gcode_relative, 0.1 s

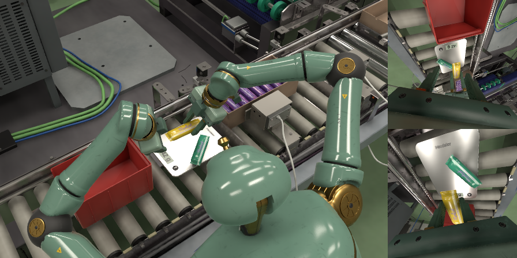R 585 -150 129, 27 38 -88, -96 2 -28, 33. L 542 -15 214, 29 -44 -85, 86 -27 44, 60. Camera -85 308 1031, 54 -38 -75, -58 -82 -1

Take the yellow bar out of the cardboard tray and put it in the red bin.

T1 G91 G1 X0.0 Y0.1 Z0.0 A0.0 B0.0 C0.0 S23.4
T2 G91 G1 X6.5 Y-9.5 Z-5.8 A0.0 B2.8 C3.0 S59.8
